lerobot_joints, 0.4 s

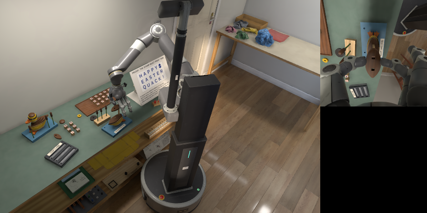R joints -21 58 70 116 -84 71 -115, 183 459 1011, -2 -2 -100, -78 -62 3, 32, tips 0 -29 159, 30 95 176, 0 26 160, -30 95 176. Torso joints 887. Base. Camera -1124 596 2202, 70 -24 -67, -26 -96 8
{"j1.pos": -21.0, "j2.pos": 57.8, "j3.pos": 70.0, "j4.pos": 115.8, "j5.pos": -83.8, "j6.pos": 71.1, "j7.pos": -114.7, "grip.pos": 21, "thumb_x.pos": 0.0, "thumb_y.pos": -29.2, "thumb_z.pos": 158.5, "index_x.pos": 30.3, "index_y.pos": 94.9, "index_z.pos": 175.8, "middle_x.pos": 0.0, "middle_y.pos": 26.0, "middle_z.pos": 160.0, "ring_x.pos": -30.3, "ring_y.pos": 94.8, "ring_z.pos": 176.0, "t1.pos": 886.8, "forward.pos": 0.0, "left.pos": 0.0, "turn_left.pos": 0.0}

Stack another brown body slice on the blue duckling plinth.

{"j1.pos": -22.3, "j2.pos": 58.5, "j3.pos": 68.5, "j4.pos": 115.6, "j5.pos": -84.5, "j6.pos": 70.9, "j7.pos": -113.8, "grip.pos": 11, "thumb_x.pos": 0.0, "thumb_y.pos": -15.3, "thumb_z.pos": 152.0, "index_x.pos": 30.3, "index_y.pos": 94.5, "index_z.pos": 175.9, "middle_x.pos": 0.0, "middle_y.pos": 5.2, "middle_z.pos": 149.9, "ring_x.pos": -30.3, "ring_y.pos": 94.4, "ring_z.pos": 176.2, "t1.pos": 886.8, "forward.pos": 0.1, "left.pos": 0.0, "turn_left.pos": 0.0}
